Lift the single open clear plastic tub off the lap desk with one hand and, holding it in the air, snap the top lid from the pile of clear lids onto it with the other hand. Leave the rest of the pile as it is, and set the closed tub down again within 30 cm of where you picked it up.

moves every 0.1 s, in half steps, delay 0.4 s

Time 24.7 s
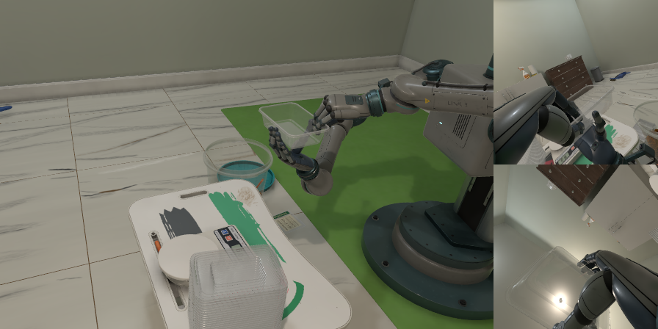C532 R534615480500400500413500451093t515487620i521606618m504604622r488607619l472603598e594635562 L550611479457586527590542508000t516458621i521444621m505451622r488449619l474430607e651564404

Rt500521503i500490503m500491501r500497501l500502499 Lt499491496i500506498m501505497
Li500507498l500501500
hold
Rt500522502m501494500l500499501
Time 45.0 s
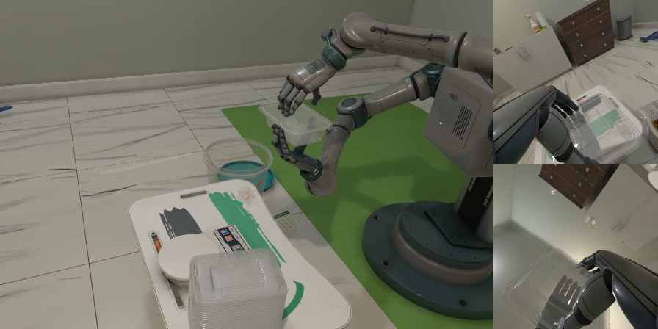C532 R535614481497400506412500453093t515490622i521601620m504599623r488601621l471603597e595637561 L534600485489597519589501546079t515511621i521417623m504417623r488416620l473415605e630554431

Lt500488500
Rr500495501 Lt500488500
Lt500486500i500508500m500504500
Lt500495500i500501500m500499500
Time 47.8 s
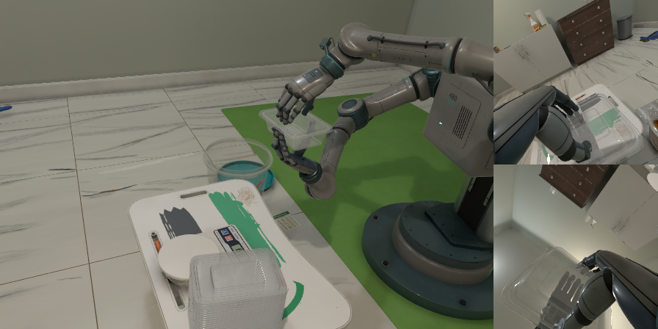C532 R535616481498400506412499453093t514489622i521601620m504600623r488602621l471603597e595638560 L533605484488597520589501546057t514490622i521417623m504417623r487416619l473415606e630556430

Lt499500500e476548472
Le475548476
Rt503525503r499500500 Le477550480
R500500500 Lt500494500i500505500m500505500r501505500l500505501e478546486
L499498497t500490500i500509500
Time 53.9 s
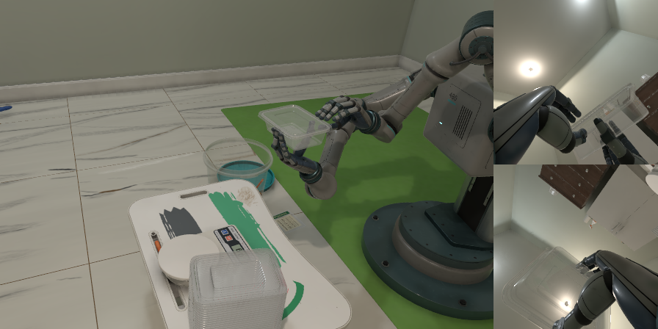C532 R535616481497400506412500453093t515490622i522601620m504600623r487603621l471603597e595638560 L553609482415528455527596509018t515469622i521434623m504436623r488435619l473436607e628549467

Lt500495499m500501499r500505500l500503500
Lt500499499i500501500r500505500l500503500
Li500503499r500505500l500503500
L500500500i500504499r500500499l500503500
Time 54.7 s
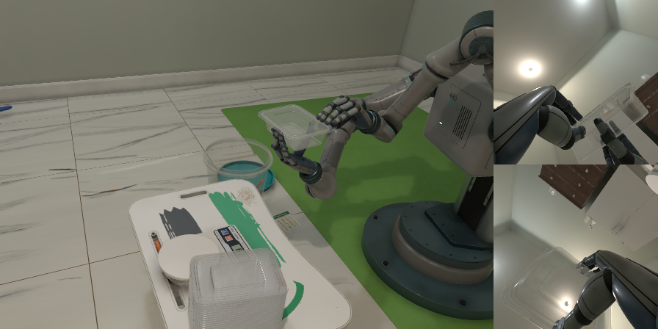C532 R535616481497400506412500453093t514490622i522601620m504600623r487603621l471603597e595638560 L553609482415528455527596509007t515465622i521443621m504443623r487445620l473443607e628549467

Lt503478490i499510497r501504499
Lt503478490i499511496m501508497l500501500
hold
Lr501505498
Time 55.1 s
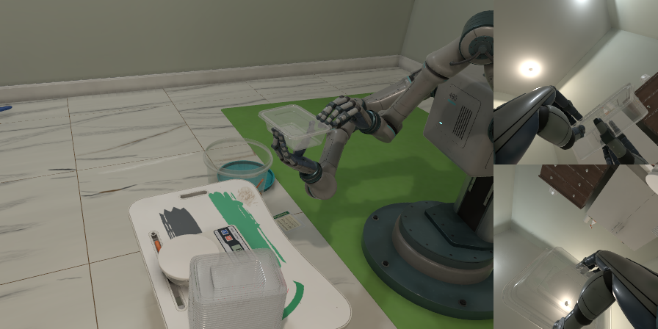C532 R535616481497400506412500453093t514490622i522601620m504600623r487603621l471603597e595638560 L553609482415528455527596509005t515463622i521443622m504442622r487444619l473444607e628549467

Rt501522503i500491503m500495501 Lm500507497
Rt500510502i500496501m500498500
Rt500499500i500501500m500501500r500501500
Rt500498499i500502499m500503500r500503498l500503498
Rt500496497i500503498m500504500r500501499l500505497
Rt499492495i500513492m500516492r500513492l499511491
Rt502486493i499517488m500516491r500517489
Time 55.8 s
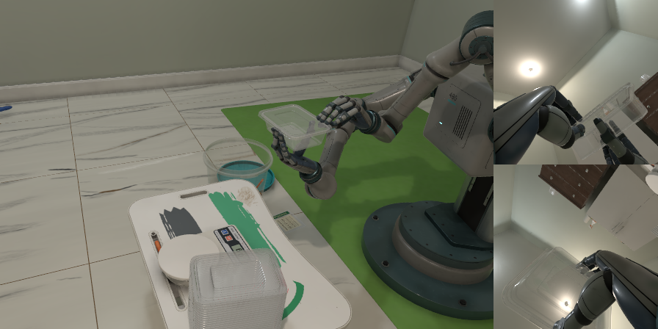C532 R535616481497400506412500453093t514489622i522602620m504600623r487603621l471603597e595638560 L553609482415528455527596508003t515462622i520444621m504443623r488445620l473445607e628549467

Rt500490496m500513492r501511493l500505496
Rt501495497i499504496r500505496l501500500 Lt501479490i500512496r500502499
Rt500499499i500499501r500501499l501499501
Rl500501500
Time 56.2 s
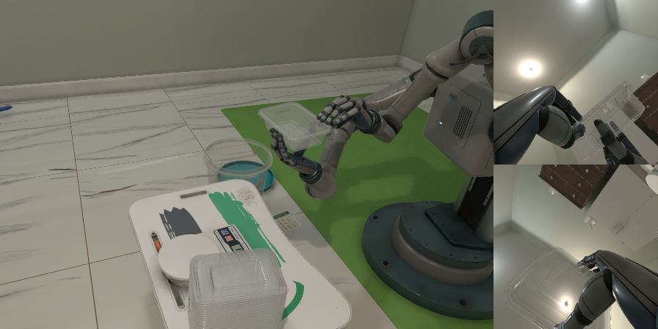C532 R535616481497400506412500453093t514484619i522608617m504607621r487608618l471609593e595638560 L553609482415528455527596509003t516462622i520443621m504444623r488446619l473445607e628549467

hold
hold
hold
hold
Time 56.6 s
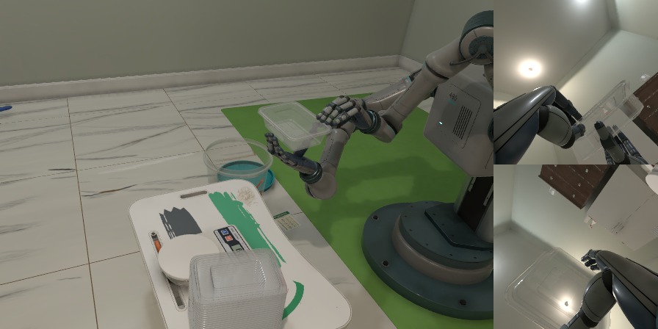C532 R535616481497400506412500453093t516477616i521619609m504620613r487620610l472613589e595638560 L553609482415528455527596509003t516462622i521443622m504444623r488446619l473445607e628549467

Rt501499500 L500496500
R500502500 L500492500
R499508502 L500482500
R501514503 L497470501
R501518513 L494462498
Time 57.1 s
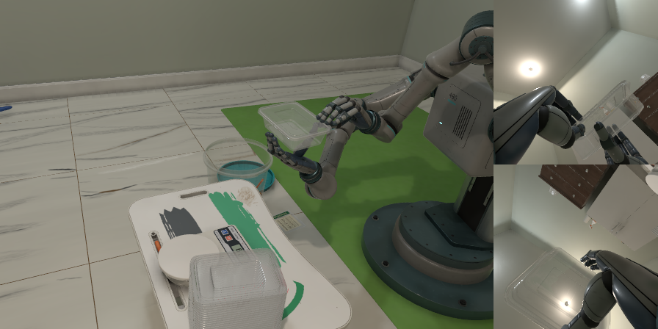C532 R535616481497400506412500453093t514475615i521619609m504620613r487620610l471615588e595638560 L553609482415528455527596509003t516462622i521443622m504444623r488445619l473445607e628549467

R499522526 L491460499
R500520550 L488462499
R503516574 L487470501
R504510599500502500500 L489480502t500479491r500502499
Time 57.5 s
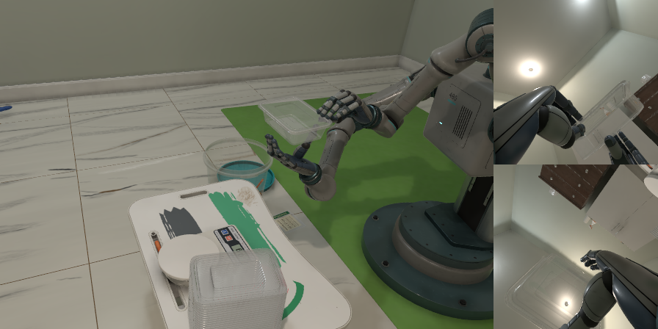C532 R535619482497400506412500453093t515474615i521619609m504620613r487620610l471615588e596639560 L552603482415528455527596509004t516462622i521443622m504444623r488445619l473445607e631546464

R505502614500506500500 L489490502
R509496627499512502500e523484602 L489494502
R513494632499518502500e529482597 L488496504
R515490628499526502500e537484588 L478500507
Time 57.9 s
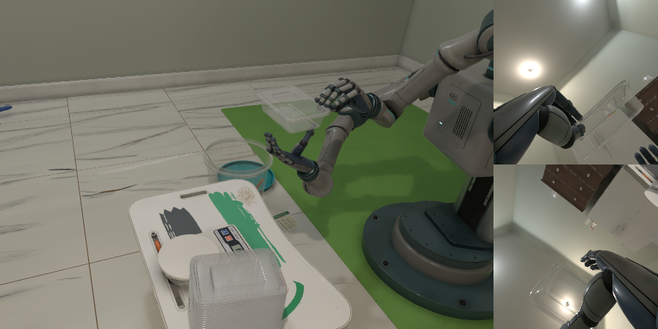C532 R535622498497400506411500454093t515474615i521619609m504620613r487620610l471615588e598640574 L550597482415528455527596509004t516462622i521443622m504444623r488445619l473445607e633544460

R519486633499534502500 L465504513501502498500
R520484629499536502500 L450516517503506499500e464530493
R520484629499536502500 L436528520503506499500
R517488618499532502500 L433548520503506499500
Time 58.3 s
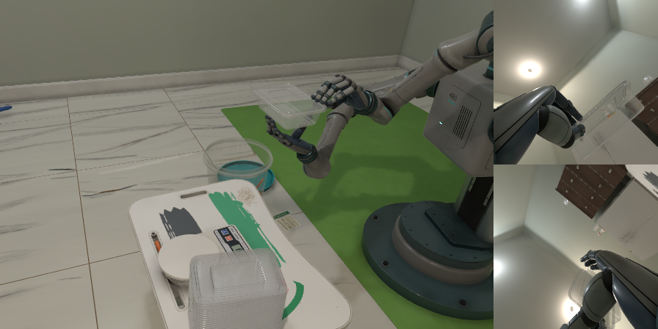C532 R537621522497400506407501463093t515474615i521619609m504620613r487620610l471615588e602637591 L547596483415528455527596509004t515462622i521443622m504444623r488445619l473445607e633545459

R516488605499528502500 L442566519503506499500
R513492578499522502500 L456586516
R508494553499516502500 L469602510m501508496r500501500
R503496528499510502500 L477610509501502498500
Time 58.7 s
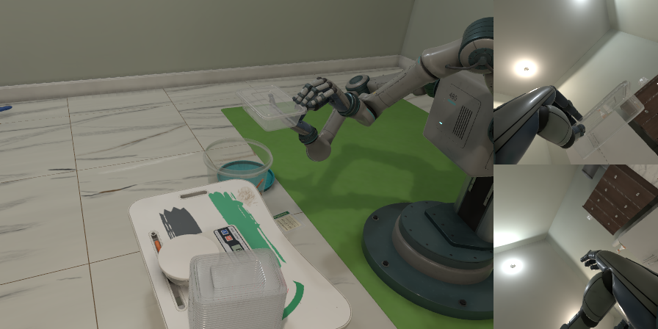C532 R542618553499400506400500491093t515474615i521619609m504620613r487620610l471615588e614632612 L533602488414529459528596510004t515462622i521443622m504444623r488445619l473445607e622554460

L478610507e458586520
L478612507500502500500r500503499e459600504
L480616508e465610495
L481610507e475608498
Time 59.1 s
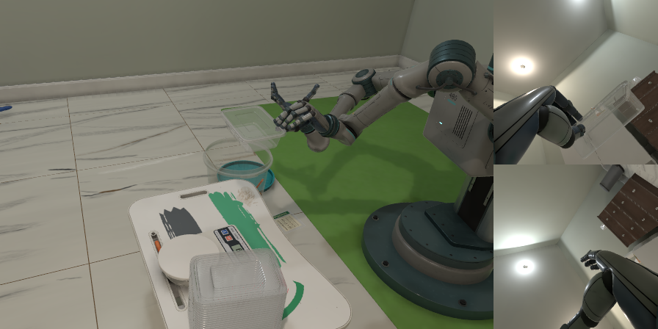C532 R544616566501400506400500503093t515474615i521619609m504620613r487620610l471615588e619629617 L526620490413530460528595510004t515462622i521443622m504444623r488445619l473445607e614565466

R500500500 L482602505500502500500e486602500
Re500500500 L486596503e494600498
L492586502e502586501
L494568501e506570506
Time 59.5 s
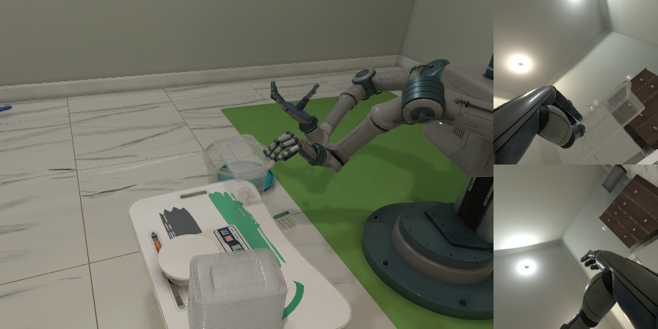C532 R543616566501400506400499504093t515474615i521619609m504620613r487620610l471615588e619629617 L521644492413530461529595510004t515462622i521443621m505444622r487445619l473445607e606586468

L499554502
L500534500
L500522500
L500512500
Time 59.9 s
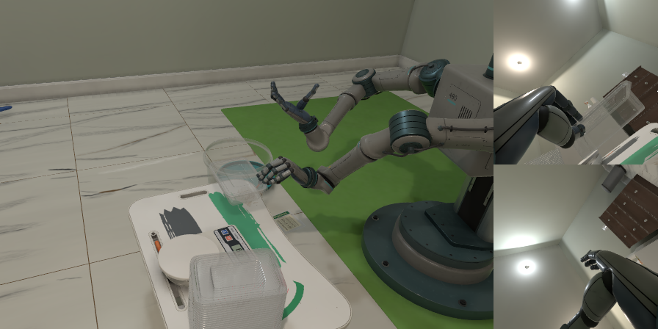C532 R543616566501400507400499504093t515474615i521619609m504620613r487620610l471615588e619629617 L518664492413530461529595510004t515462622i521443621m505444622r487445619l473445607e604608469

hold
hold
hold
L500504500
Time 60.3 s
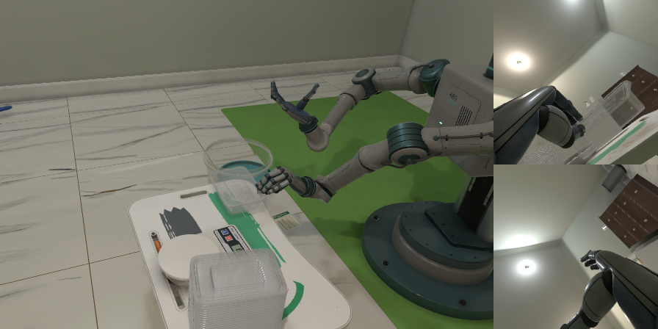C532 R543616566501400506400499504093t515474615i521619609m504620613r487620610l471615588e619629617 L518671492413530462529595510004t515462622i521443621m505444622r487445619l473445607e605617470

L500508500
L500512500
L500512500
L500512500
L500512500
